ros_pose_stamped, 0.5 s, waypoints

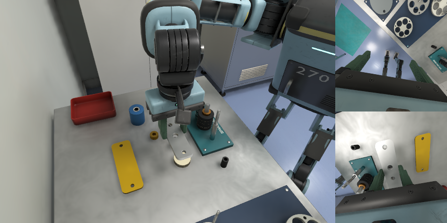R 573 -247 101, 0 0 -100, 87 -50 0, 40. L 483 130 216, 0 0 -100, 0 -100 0, 110. Base. Camera 837 -53 491, -55 -44 -71, -63 77 1
right_pose: {position: {x: 0.5732, y: -0.2471, z: 0.1005}, orientation: {x: -0.866, y: -0.500, z: 0.001, w: 0.002}}
right_gripper: {position: 0.0396}
left_pose: {position: {x: 0.4828, y: 0.1300, z: 0.2162}, orientation: {x: -1.000, y: 0.000, z: 0.000, w: 0.001}}
left_gripper: {position: 0.1100}
base: {forward: 0.0000, left: 0.0000, turn_left: 0.000}

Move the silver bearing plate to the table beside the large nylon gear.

right_pose: {position: {x: 0.6314, y: -0.2483, z: 0.0250}, orientation: {x: -0.866, y: -0.500, z: -0.002, w: -0.003}}
right_gripper: {position: 0.0297}
left_pose: {position: {x: 0.4827, y: 0.1301, z: 0.2162}, orientation: {x: -1.000, y: 0.000, z: 0.000, w: 0.000}}
base: {forward: 0.0001, left: 0.0001, turn_left: 0.000}
